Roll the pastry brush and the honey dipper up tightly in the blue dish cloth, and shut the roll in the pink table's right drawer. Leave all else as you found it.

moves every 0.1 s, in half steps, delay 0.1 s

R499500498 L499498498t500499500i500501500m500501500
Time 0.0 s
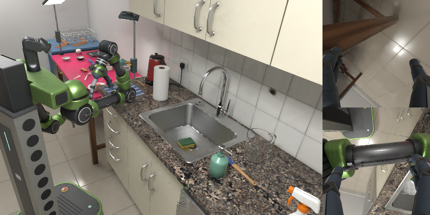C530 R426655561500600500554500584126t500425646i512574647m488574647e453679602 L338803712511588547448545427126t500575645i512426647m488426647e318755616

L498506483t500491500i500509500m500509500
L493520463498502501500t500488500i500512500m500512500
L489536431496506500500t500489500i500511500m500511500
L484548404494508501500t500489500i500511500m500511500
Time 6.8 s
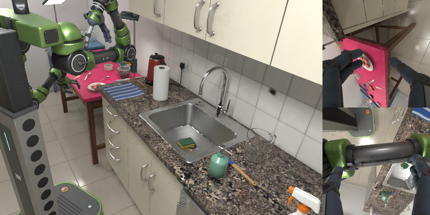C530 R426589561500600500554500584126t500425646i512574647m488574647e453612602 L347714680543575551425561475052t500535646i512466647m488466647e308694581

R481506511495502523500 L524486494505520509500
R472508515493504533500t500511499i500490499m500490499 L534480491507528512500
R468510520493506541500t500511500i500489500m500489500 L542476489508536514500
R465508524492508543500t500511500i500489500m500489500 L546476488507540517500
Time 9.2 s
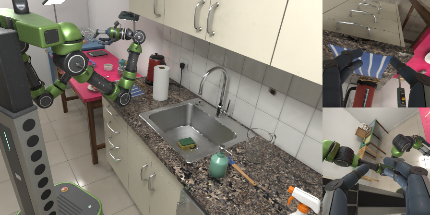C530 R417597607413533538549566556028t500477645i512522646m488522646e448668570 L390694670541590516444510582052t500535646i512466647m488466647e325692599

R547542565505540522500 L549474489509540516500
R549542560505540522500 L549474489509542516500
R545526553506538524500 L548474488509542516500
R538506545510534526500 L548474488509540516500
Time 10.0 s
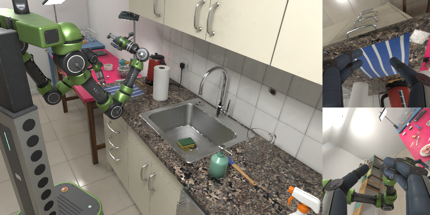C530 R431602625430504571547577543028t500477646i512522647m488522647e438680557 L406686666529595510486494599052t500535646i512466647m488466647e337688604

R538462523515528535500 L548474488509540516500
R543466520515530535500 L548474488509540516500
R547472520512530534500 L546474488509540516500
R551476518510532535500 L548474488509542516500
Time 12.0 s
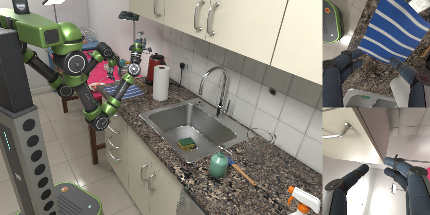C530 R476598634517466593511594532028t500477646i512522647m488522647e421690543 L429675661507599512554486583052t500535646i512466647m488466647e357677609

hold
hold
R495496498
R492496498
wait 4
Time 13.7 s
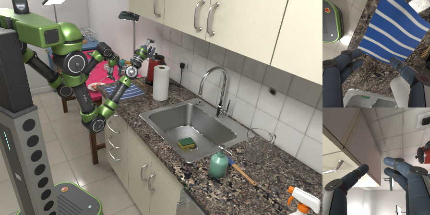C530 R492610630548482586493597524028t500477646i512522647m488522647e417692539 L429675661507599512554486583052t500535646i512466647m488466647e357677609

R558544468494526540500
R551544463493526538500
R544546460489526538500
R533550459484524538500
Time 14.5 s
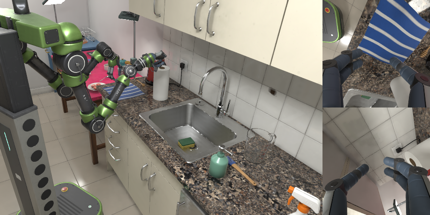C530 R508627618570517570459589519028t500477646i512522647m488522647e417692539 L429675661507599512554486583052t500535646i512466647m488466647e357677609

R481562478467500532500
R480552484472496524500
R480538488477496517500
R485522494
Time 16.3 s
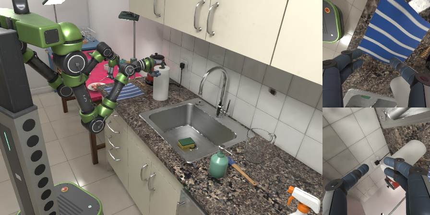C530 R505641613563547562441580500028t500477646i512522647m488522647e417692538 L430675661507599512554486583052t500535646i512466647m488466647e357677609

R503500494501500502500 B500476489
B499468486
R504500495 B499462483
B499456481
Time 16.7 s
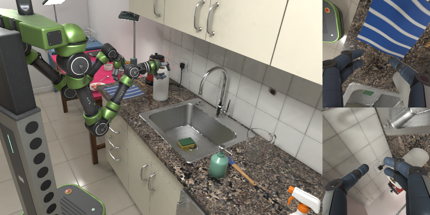C530 R515641603565547560440580502028t500477646i512522647m488522647e425692530 L441675653508599511556486582052t500535646i512466647m488466647e368677603

B499451478
B498447476
B498443474
B498439472
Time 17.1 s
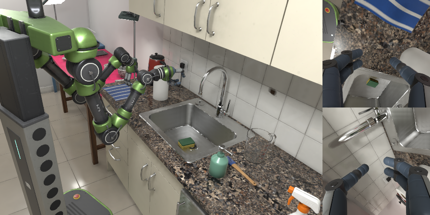C530 R537641580568547556440580506028t500477646i512522647m488522647e442692513 L465675634508599511561486578052t500535646i512466647m488466647e389677589

B498436471
B498435470
B498433470
B497433469
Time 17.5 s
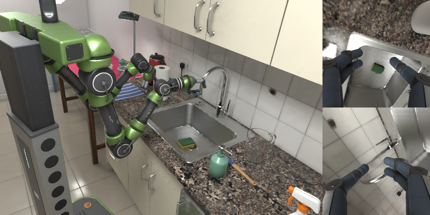C530 R562641547573547550441580511028t500477646i512522647m488522647e461692489 L496675607509599510568486572052t500535646i512466647m488466647e415677569

B497434470
B498435470
B498437471
B498440472
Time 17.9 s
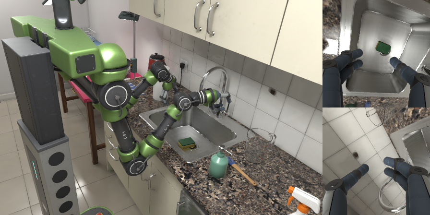C530 R585641510577547543442580516028t500477646i512522647m488522647e479692462 L525675576510599510574486566052t500535646i512466647m488466647e441677546

B498443474
R494496501 B499447476
B499452478
B499458481
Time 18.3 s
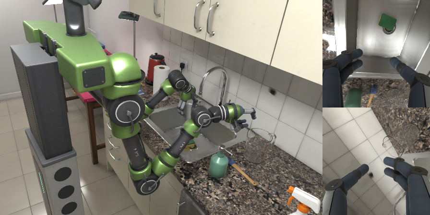C530 R603641477580547537444580521028t500477646i512522647m488522647e493692437 L548675547511599509579486560052t500535646i512466647m488466647e462677524

B499464484
B499470486
B500477489
B500484493
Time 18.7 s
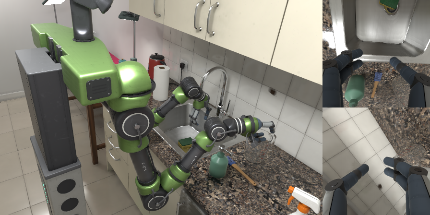C530 R612641454582547533445580524028t500477646i512522647m488522647e501692420 L561675527511599508582486555052t500535646i512466647m488466647e474677509

B500491496
hold
hold
hold
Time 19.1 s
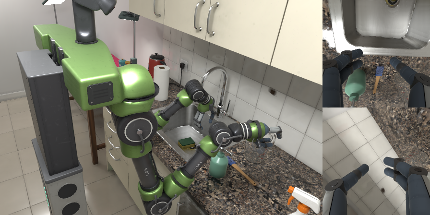C530 R615641448583547531445580525028t500477646i512522647m488522647e503692415 L565675522511599508583486554052t500535646i512466647m488466647e477677504

hold
hold
L510506490498500501500
L523514480497502504500
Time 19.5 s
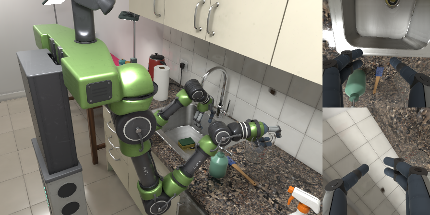C530 R615641448583547531445580524028t500477646i512522647m488522647e503692415 L564675522511599508583486554052t500535646i512466647m488466647e477677504

L546526463497502506500
L565538448495504507500
L582546437494504510500
L590552430492506511500
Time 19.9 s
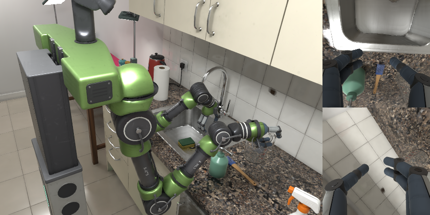C530 R615641448583547531445580524028t500477646i512522647m488522647e503692415 L571678517508599506584490554052t500535646i512466647m488466647e481675502

L592554427492506511500
L592554427491506509500
L590552428491506509500
L586550432491506509500
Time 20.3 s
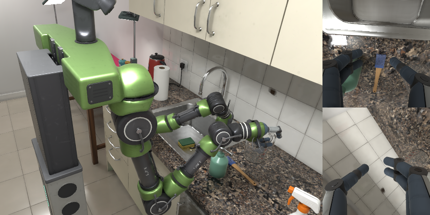C530 R615641448583547531445580525028t500477646i512522647m488522647e503692415 L586687505501600502586498551052t500535646i512466647m488466647e490666498

L570540444493504508500
L550530459494502506500
L530516475
hold
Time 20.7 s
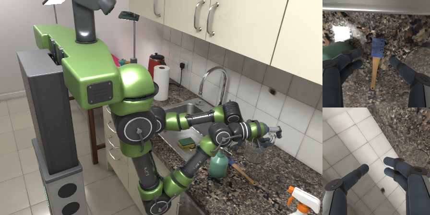C530 R615641448583547531445580525028t500477646i512522647m488522647e503692415 L598695496495600498587505549052t500535646i512466647m488466647e500654495

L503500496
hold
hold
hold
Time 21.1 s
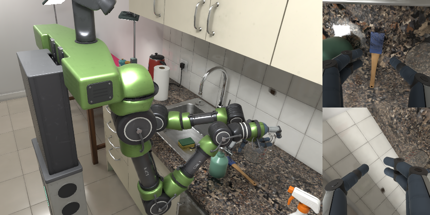C530 R615641448583547531445580524028t500477646i512522647m488522647e503692415 L600696494495600497587505549052t500535646i512466647m488466647e502652494

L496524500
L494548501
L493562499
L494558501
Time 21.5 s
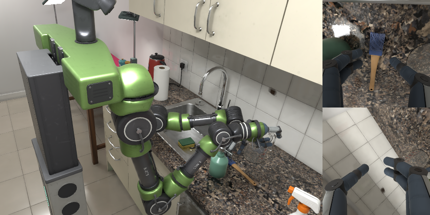C530 R615641448583547531445580525028t500477646i512522647m488522647e503692415 L600700494495600497587505549052t500535646i512466647m488466647e501653494

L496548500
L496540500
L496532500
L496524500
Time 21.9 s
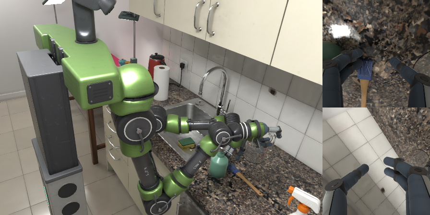C530 R615641448583547531445580524028t500477646i512522647m488522647e503692415 L599709494495600497587505549052t500535646i512466647m488466647e500654494

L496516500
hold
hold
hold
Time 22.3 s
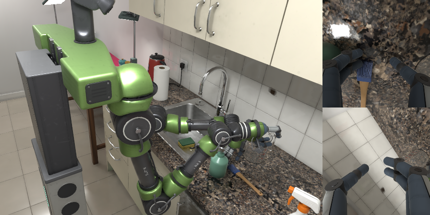C530 R614641448583547531445580525028t500477646i512522647m488522647e503692415 L599709494495600497587506549052t500535646i512466647m488466645e501654494

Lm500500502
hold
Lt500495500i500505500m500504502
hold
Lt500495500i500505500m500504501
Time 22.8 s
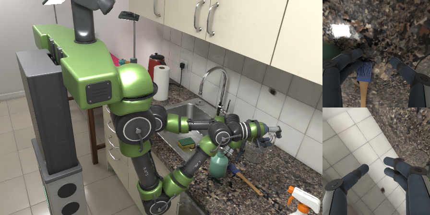C530 R615641448583547531445580525028t500477646i512522647m488522647e503692415 L599709494495600496587506549051t500535646i512467647m488466645e501653494

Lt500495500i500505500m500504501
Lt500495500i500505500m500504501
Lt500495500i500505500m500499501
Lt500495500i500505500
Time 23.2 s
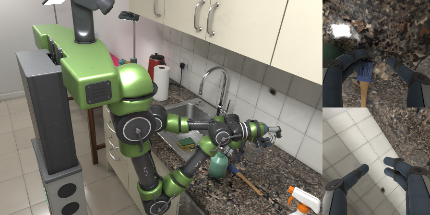C530 R615641448583547531445580525028t500477646i512522647m488522647e503692415 L599709494495600496587506549041t500528646i512473647m488466645e501653494

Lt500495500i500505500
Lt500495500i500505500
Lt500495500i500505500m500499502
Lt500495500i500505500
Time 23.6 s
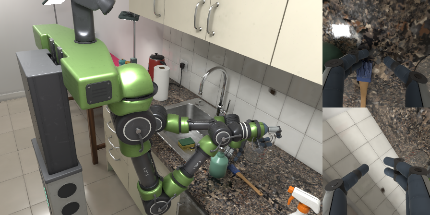C530 R615641448583547531445580524028t500477646i512522647m488522647e503692415 L600710494495600496587506549033t500522646i512478647m488465645e501653494

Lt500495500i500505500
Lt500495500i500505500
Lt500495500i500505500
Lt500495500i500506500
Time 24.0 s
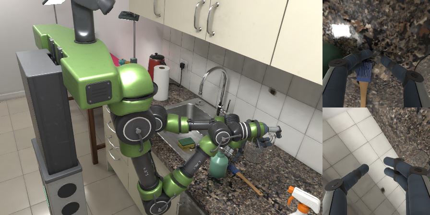C530 R615641448583547531445580525028t500477646i512522647m488522647e503692415 L600710494495600496587506549025t500517646i512484647m488465645e501653494

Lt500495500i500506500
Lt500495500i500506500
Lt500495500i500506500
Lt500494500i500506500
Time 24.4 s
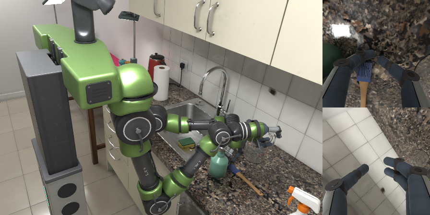C530 R615641448583547531445580525028t500477646i512522647m488522647e503692415 L600710494495600496587506549016t500511646i512490647m488465645e501653494

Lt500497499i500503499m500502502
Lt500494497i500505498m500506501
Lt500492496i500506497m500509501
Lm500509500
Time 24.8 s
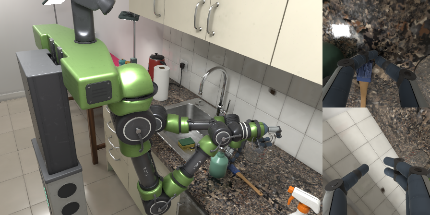C530 R615641448583547531445580525028t500477646i512522647m488522647e503692415 L599709494495600496587506549008t500506645i512495646m488466645e501653494

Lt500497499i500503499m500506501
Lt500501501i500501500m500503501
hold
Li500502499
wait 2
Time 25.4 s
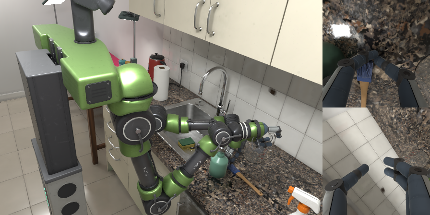C530 R615641448583547531445580525028t500477646i512522647m488522647e503692415 L599710494495600496587506549006t500504644i512495646m488466645e501653494

Lt500499499
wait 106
L498504501
L498496501t500506501i500495500
L498486501t500519502i500484501m500503501
L497476499t500524501i500478500
L501468493t500523500i500478500
R494496501 L504468482i500485500
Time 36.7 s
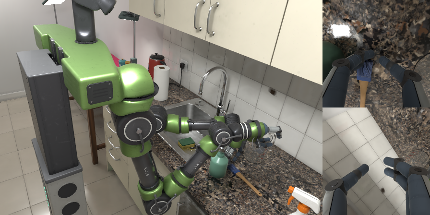C530 R615641448583547531445580524028t500477646i512522647m488522647e504692415 L600708494495600497587506549025t500518646i512484647m488469646e501654494

L511472471500500500500
L517476461t500502500
L522480456
L522480454498500501500
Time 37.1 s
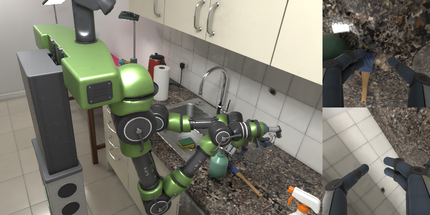C530 R615641448583547531445580525028t500477646i512522647m488522647e503692415 L601704490495600497587506549045t500532645i512470647m488469646e503650492

L514484456
L504490457
L489496458
L479500466500500500500
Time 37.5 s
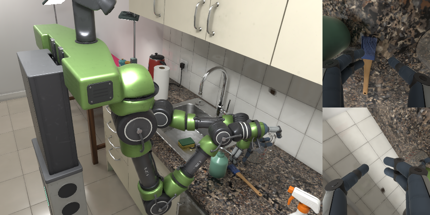C530 R615641448583547531445580525028t500477646i512522647m488522647e503692415 L605702482494600497587507549045t500532645i512470647m488469646e506643488

L479502478
hold
hold
hold
